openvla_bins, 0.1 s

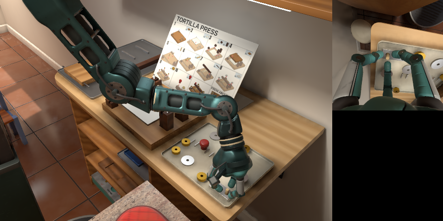R 172 218 835, 1 79 61, -37 -56 74, 24, tips 0 -20 153, 18 10 152, -18 10 153. Base. Camera 723, -1 -79 -61

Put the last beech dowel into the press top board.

128 129 128 129 128 128 43 128 128 128 128 128 128 128 128 128 128 128 128
